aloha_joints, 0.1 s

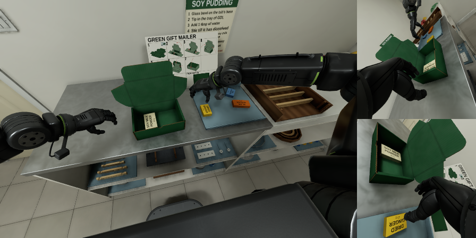R joints 113 58 -123 111 83 -36 5, 533 -202 131, 13 -11 -99, 66 75 1, 58, tips 13 4 105, 18 75 106, 3 75 105, -11 76 102, -23 77 91. L joints 84 79 -93 130 80 -30 -10, 446 187 138, 29 -14 -95, -47 84 -27, 40, tips 13 -13 104, 18 -65 105, 3 -65 105, -10 -66 102, -23 -67 92. Torso joints 710. Base. Head -12 52. Camera 127 -15 533, 60 -13 -79, -21 -98 0
[1.463, 1.385, -1.632, 2.276, 1.400, -0.523, -0.173, 0.49, 0.013, -0.013, 0.104, 0.018, -0.065, 0.105, 0.003, -0.065, 0.105, -0.010, -0.066, 0.102, -0.023, -0.067, 0.092, 1.972, 1.005, -2.149, 1.937, 1.453, -0.632, 0.092, 0.72, 0.013, 0.004, 0.105, 0.018, 0.075, 0.106, 0.003, 0.075, 0.105, -0.011, 0.076, 0.102, -0.023, 0.077, 0.091, 0.710, 0.000, 0.000, 0.000, -0.209, 0.906]

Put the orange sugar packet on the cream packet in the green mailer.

[1.462, 1.384, -1.632, 2.275, 1.398, -0.523, -0.171, 0.50, 0.013, -0.013, 0.104, 0.018, -0.066, 0.105, 0.003, -0.066, 0.105, -0.010, -0.066, 0.102, -0.023, -0.067, 0.092, 1.988, 1.171, -2.165, 1.932, 1.255, -0.741, 0.358, 0.73, 0.013, 0.004, 0.105, 0.018, 0.075, 0.106, 0.003, 0.075, 0.105, -0.011, 0.076, 0.102, -0.023, 0.077, 0.091, 0.711, 0.000, 0.000, 0.000, -0.209, 0.906]
